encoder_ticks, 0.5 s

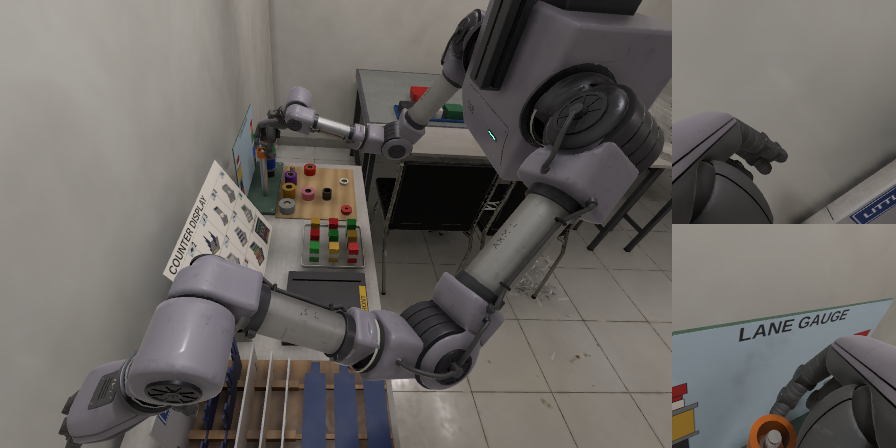R joints 16 16 90 -2 -69 59, 583 -414 1028, 25 23 -94, 62 -78 -2, 18, tips 16 23 124, 22 67 125, 5 45 63, -12 43 56, -28 40 51. L joints 33 27 88 29 -84 -1, 615 441 1146, 0 -2 -100, -100 1 0, 96, tips 15 12 123, 26 -105 124, 5 -106 125, -16 -106 122, -40 -102 103. Torso joints 625. Base. Camera 402 605 1633, -7 -73 -68, -100 3 7
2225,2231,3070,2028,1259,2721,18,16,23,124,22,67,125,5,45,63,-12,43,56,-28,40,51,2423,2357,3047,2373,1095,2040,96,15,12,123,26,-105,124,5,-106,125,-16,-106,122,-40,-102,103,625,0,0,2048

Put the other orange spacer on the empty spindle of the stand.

2217,2192,2857,1975,1479,2750,3,17,36,121,21,55,122,5,45,63,-12,43,56,-28,40,51,2423,2356,3047,2373,1095,2040,96,15,12,123,26,-105,124,5,-106,125,-16,-106,122,-40,-102,103,625,0,0,2048
